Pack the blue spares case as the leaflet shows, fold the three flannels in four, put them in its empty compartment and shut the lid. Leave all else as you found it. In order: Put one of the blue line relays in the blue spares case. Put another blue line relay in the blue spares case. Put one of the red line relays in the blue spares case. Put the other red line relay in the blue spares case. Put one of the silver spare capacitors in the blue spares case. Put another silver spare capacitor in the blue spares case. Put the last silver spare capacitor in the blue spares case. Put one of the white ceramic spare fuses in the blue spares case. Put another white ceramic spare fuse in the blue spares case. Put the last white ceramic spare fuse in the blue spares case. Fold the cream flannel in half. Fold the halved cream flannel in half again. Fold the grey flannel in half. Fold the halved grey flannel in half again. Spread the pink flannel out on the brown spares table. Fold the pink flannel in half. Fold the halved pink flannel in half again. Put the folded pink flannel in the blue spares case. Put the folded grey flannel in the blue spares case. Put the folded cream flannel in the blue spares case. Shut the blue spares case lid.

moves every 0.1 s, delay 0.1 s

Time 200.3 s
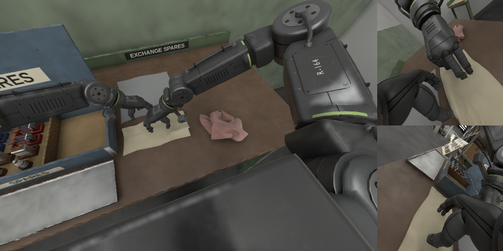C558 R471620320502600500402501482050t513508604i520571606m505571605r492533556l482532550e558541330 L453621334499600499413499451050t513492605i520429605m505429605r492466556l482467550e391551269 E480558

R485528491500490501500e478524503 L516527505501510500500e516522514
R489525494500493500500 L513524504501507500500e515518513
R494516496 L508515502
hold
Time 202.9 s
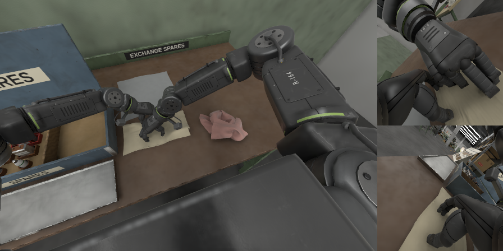C558 R465633318500600500406500466050t513508604i520570605m505571605r492533556l482532550e550552331 L459633337500600500406500466051t512493605i520430605m505430605r492466556l482467550e397561275 E480558

Rt500499500
hold
Ri501501499
Ri501501500 Lt501499500i501499501m500499501
hold
R501502499
Rt499500501 Li501499500
Ri500502500m500501501 Lm500498500
Rt500505500i500496500m500497500 Lt500496500i500501499m500504500
Rt500503500i500495500m500495500 Lt500495500i500503500m500505500
Li500504500
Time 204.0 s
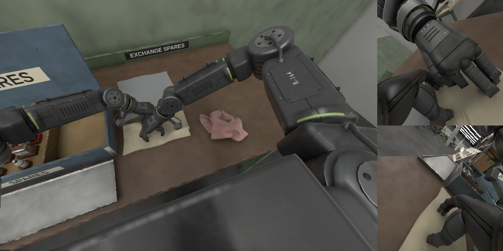C558 R465633318500600500406500466049t513508605i520570605m505570605r492533556l482532550e550552331 L459633337500600500406500466050t513492605i520429606m505430605r492466556l482467550e397561274 E480558

Rt500504500i500495500m500495500 Lt500495500i500505500m500505500
Ri500495500m500495500 Li500505500m500505500
Rt500504500i500495500m500495500 Lt500496500i500505500m500505500
Rt500504500i500495500m500495500 Lt500496500i500505500m500505500
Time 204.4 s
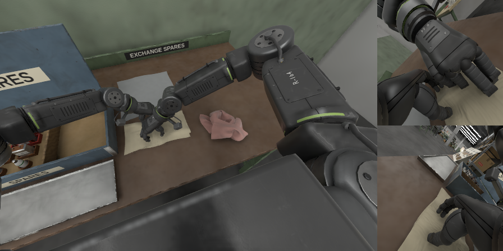C558 R465633318500600500406500466040t513511605i520565605m506564605r492533556l482532550e550552331 L459633337500600500406500466040t513488605i520434605m506436605r492466556l482467550e397561275 E480558

Rt500505500i500495500m500495500 Lt500496500i500505500m500505500
Ri500495500m500495500 Lt500496500i500506500m500505500
Rt500505500i500495500m500495500 Lt500495500i500506500m500505500
Rt500505500i500495500m500495500 Lt500495500i500506500m500505500
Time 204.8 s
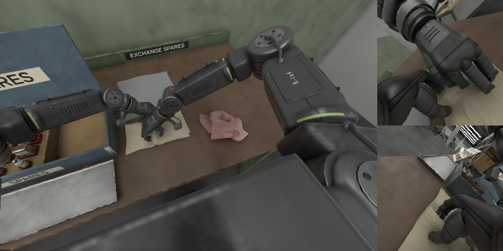C558 R465633318500600500406500466033t513514605i520561605m506559605r492533556l482532550e550552331 L459633337500600500406500466033t512485605i520439606m506440605r492466556l482467550e397561275 E480558

Rt500506500i500495500m500495500 Lt500495500i500506500m500505500
Rt500506500i500495500m500495500 Lt500495500i500506500m500505500
Rt500507499i500495500m500495500 L500502499t500495500i500506500m500505500
Rt500507499i500495500m500495500 Lt500494500i500506500m500505500
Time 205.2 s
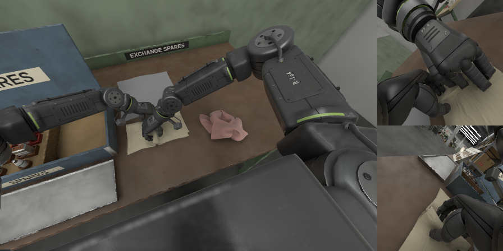C558 R465633318500600500406500466021t512520605i520555605m506553605r492533556l482532550e550552331 L459633337500600500406500466021t512480605i520446606m506447605r492466556l482467550e397561275 E480558

Rt500506500i500495500m500495500 Lt500494500i500506500m500505500
Ri500495500m500495500 Lt500494500i500506500m500506500
Rt500505500i500495500m500494500 Lt500493499i500507499m500506499
Rt500507499i500495500m500494499 Lt500496499i500508499m500507499
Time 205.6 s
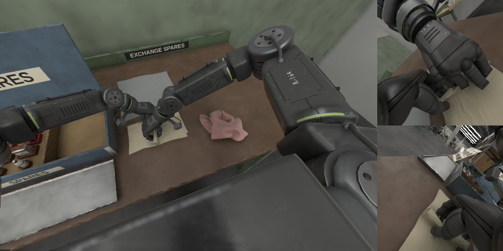C558 R465632318500600500406500466012t512524605i520549605m506548606r492533556l482532550e550552331 L459632337500600500406500466013t512477605i520452606m506451606r492466556l482467550e397561275 E480558

Rt500508499i499495500m500493499 Li499508499m499503499
R501502499t501503499i499494500m499499499 Lt501494499i499505499m499503499
Ri499494499 Lt502479494i497509496m499509495r500500498l500500499
Ri500493498 Lt504467486i495514493m499516491l500500498
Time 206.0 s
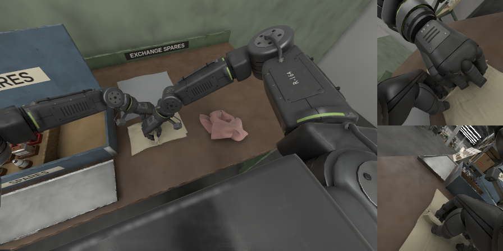C558 R465632318500600500406500466008t512525605i520546606m506545606r492533556l482532550e550552331 L459632337500600500406500466009t512477605i521457606m505453606r492466556l482467550e397561275 E480558

R501503500t501514496i498494497m499493497r500500499 Lt505461480i494517491m498518489r500500497l501500498
Rt503527490i496489495m499487494r500500498l500501498 Ll501499498
Rt505537481i495484491m499482490r500500497l500500498 Lt504463480r500500498l501499498
R501502499t505535481l501500498 Li493517491m499515492r500500498
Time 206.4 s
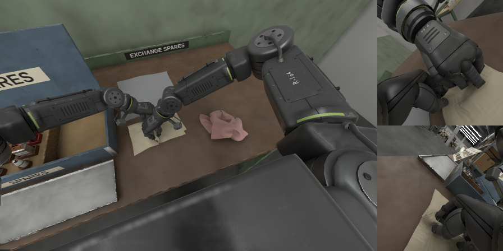C558 R465633318500600500406500466001t513529604i519542605m504543605r492533555l482533549e550552331 L459632337500600500406500466000t514471604i521459605m505459603r492466553l482467548e397561275 E480558

Ri497484491r500500497l501500498 Lr500500498l500500498
Rm499484490 Lm498515491r500500498l500500498
Ri496483491r500500498l500500498 Li493519490r500500498
R501503499t504534481m499483489r500500498l500500498 Lr500500498l500500498
Rr500500498 Lm498515490r500499498
Rr500500498l500501498 Ll500499499
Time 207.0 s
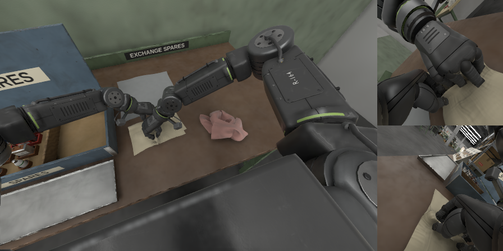C558 R465633318500600500406500466000t513530604i520542605m505543605r492533551l482533545e550552331 L459632337500600500406500466000t514470604i521458606m505459604r492466549l482466544e397561275 E480558

Rr500501498
Lr499499499
Rl500501499 L499503499
Rr500501499
Lr500499499
hold
Rr499501499
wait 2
R501499499r500501499 L499499499
R501494498 L499495500
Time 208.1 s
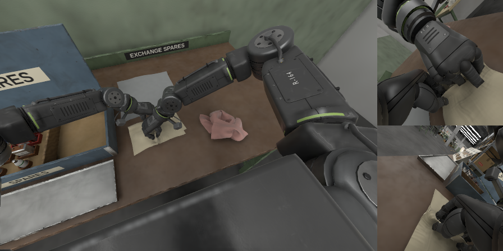C558 R465633318500600500406500466000t513530604i520542605m505543605r491535547l482535543e550552331 L459632337500600500406500466000t514470604i521458606m505459604r492464547l482465543e397561275 E480558

R501487498i495482491 L499488500
R501481498 L500481500t504465480
R501475498 L501475499m498516490
R501472498 L501471499
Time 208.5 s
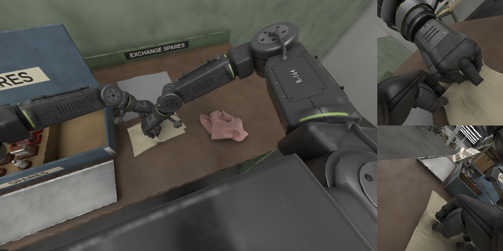C558 R465628317500600500406500466000t513530604i520542605m505543605r492536547l482535543e552549331 L459628336500600500406500466000t514470604i521457606m505459604r492464547l482465543e396558274 E480558

R501471497e505483499 L500470499
R500471497 L500470499
R500471495 L499470497e496485497
R499472493 L498471495e495484496
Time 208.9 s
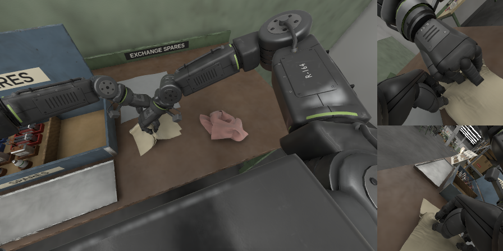C558 R465620317500600500406500466000t513530604i520542605m505543605r492536547l482535543e553545331 L459620336500600500406500466000t514470604i521457606m505459604r492464547l482465543e395555273 E480558

R498472490 L497471492e493484494
R498473487e500490498 L497472489500501499500e493484492
R497474486e498483497 L496473487
R496475483e497483497 L496474485
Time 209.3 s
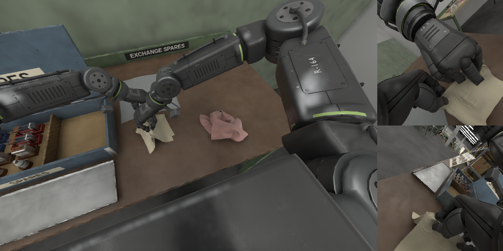C558 R464610314500600500406500466000t513530604i520542605m505543605r492536547l482535543e554538330 L458610333500600500406500466000t514470604i521457606m505459604r492464547l482465543e392548270 E480558

R495479480e493481497 L494478482
R494483476 L493482478
R493488474 L492487475
R493492472 L492491473
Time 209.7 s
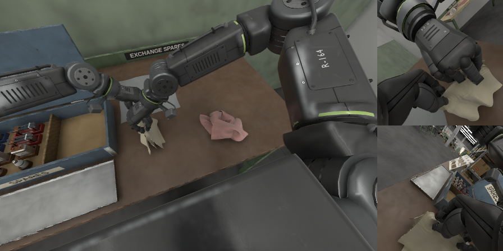C558 R463604308500600500406500466000t513530604i520542605m505543605r492536547l482535543e552533329 L456604328501600500406501466000t514470604i521457606m505459604r492464547l482465543e389545266 E480558

R493494471 L492493472
R493496470 L492495472
R492496470 L492495472
R492496470e479485494 L492495472
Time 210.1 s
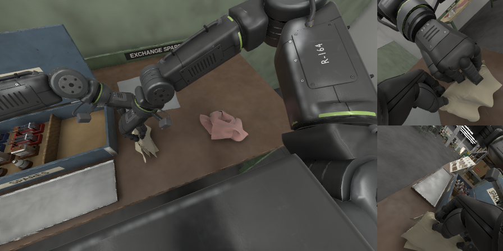C558 R460602299501600500406501466000t513530604i520542605m505543605r492536547l482535543e545527328 L453602318501600500406501466000t514470604i521457606m505459604r492464547l482465543e383543257 E480558

R493495470 L492495472
R493495470 L492495472
R493496470 L492494472
R493496470 L492494473
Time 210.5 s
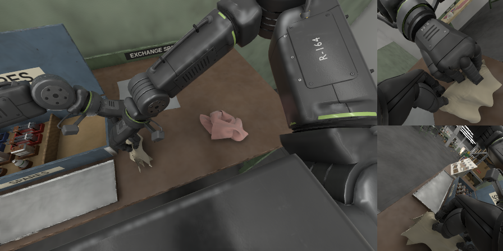C558 R457600291501600500406501466000t513530604i520542605m505543605r492536547l482535543e540523326 L451601310501600500406501466000t514470604i521457606m505459604r492464547l482465543e380543251 E480558

R494496473500500501500 L493495475
R495496476 L494496478e494496481
R496497481 L496497483e496496486
R497498486 L498497488e497497490
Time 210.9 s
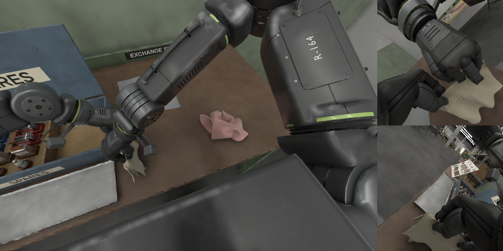C558 R455599283500600500406500466000t513530604i520542605m505543605r492536547l482535543e535521324 L448599302501600500406501466000t514470604i521457606m505459604r492464547l482465543e377542243 E480558

R499499491 L499498493
hold
hold
hold
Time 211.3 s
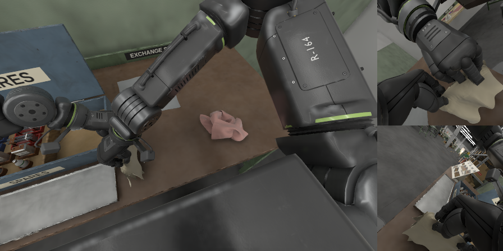C558 R454599280500600500406500466000t513530604i520542605m505543605r492536547l482535543e532522324 L448599300501600500406501466000t514470604i521457606m505459604r492464547l482465543e376542240 E480558

hold
hold
hold
hold
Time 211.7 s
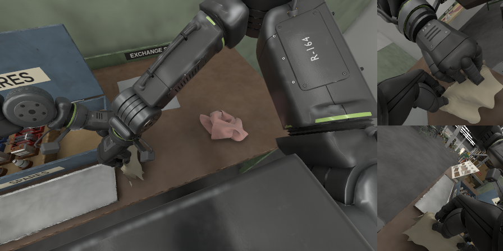C558 R454599280500600500406500466000t513530604i520542605m505543605r492536547l482535543e532522324 L448599299501600500406501466000t514470604i521457606m505459604r492464547l482465543e376542240 E480558

hold
hold
hold
hold
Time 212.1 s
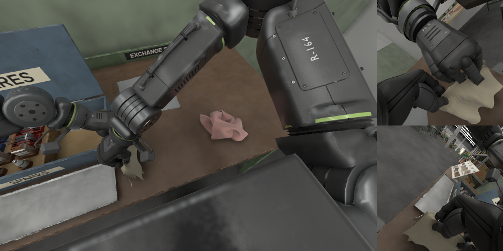C558 R454599280500600500406500466000t513530604i520542605m505543605r492536547l482535543e532522324 L448599299501600500406501466000t514470604i521457606m505459604r492464547l482465543e376542240 E480558

hold
R504501499 L503500501500500501500
R507502500500500501500 L506502502499500502500
R511505502499500502500 L511504503
R515507504499500503500 L515506505499500503500
R518509505499500503500 L518508506499500503500
